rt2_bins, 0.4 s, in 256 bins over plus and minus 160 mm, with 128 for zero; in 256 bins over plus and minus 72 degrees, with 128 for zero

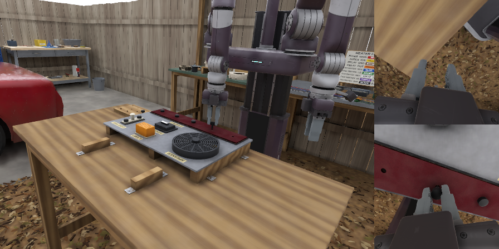R 304 -3 94, 0 -1 -100, 50 -86 0, 19. L 247 346 132, 0 0 -100, -85 -53 0, 35. Base. Camera 1048 529 413, -70 -63 -35, -68 73 5

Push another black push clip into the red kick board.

0 128 128 116 128 128 128 255 128 128 128 128 128 128 161 128 128 128
